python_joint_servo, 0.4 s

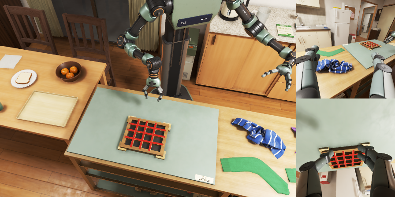R joints -17 35 128 22 -89 -38, 394 -351 150, 33 -12 -94, 52 85 8, 59, tips 0 -39 146, 12 37 147, -12 38 147. L joints 17 40 65 122 -74 -1, 590 347 283, 52 -85 -11, -85 -52 1, 126, tips 0 75 145, 12 -74 147, -12 -74 147. Torso joints 826. Base. Camera 1222 -636 1290, -58 18 -80, 29 96 0
right.servo_j([-0.303, 0.616, 2.235, 0.375, -1.545, -0.659])
right.gripper.move(0.059)
right.move_thumb(0.000, -0.039, 0.146)
right.move_index(0.012, 0.037, 0.147)
right.move_middle(-0.012, 0.038, 0.147)
left.servo_j([0.294, 0.694, 1.135, 2.130, -1.294, -0.012])
left.gripper.move(0.126)
left.move_thumb(0.000, 0.075, 0.145)
left.move_index(0.012, -0.074, 0.147)
left.move_middle(-0.012, -0.074, 0.147)
torso.move(0.826)
base.move(0.000, 0.000, 0.000)

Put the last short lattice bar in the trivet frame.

right.servo_j([-0.311, 0.617, 2.245, 0.376, -1.550, -0.654])
right.move_thumb(0.000, -0.039, 0.145)
right.move_index(0.012, 0.038, 0.147)
right.move_middle(-0.012, 0.038, 0.146)
left.servo_j([0.293, 0.695, 1.137, 2.131, -1.292, -0.012])
